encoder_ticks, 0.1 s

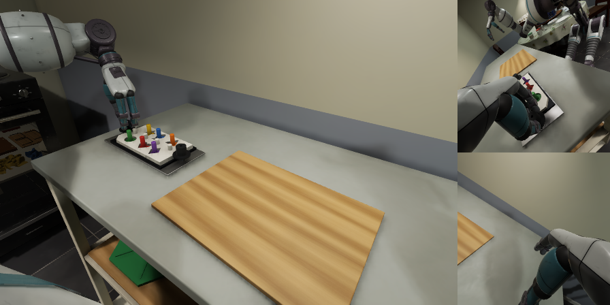R joints 10 66 83 126 80 -114 25, 383 -623 231, 1 0 -100, 94 -34 0, 119, tips 21 -14 152, 30 130 154, 6 130 155. L joints 133 48 -95 83 131 -87 -83, 751 225 51, 0 1 -100, 47 88 1, 17, tips 20 -39 153, 34 -75 154, 9 -77 154. Torso joints 278. Camera 175 -281 362, 83 24 -51, 29 -96 3
2165,2803,2993,3481,2956,746,2332,119,21,-14,152,30,130,154,6,130,155,3563,2593,970,2997,3538,1063,1098,17,20,-39,153,34,-75,154,9,-77,154,278

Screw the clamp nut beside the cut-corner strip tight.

2165,2805,2992,3480,2956,747,2333,119,21,-14,152,30,130,154,6,130,155,3580,2644,948,3064,3512,1199,1278,2,25,-70,141,32,-63,150,8,-61,148,278
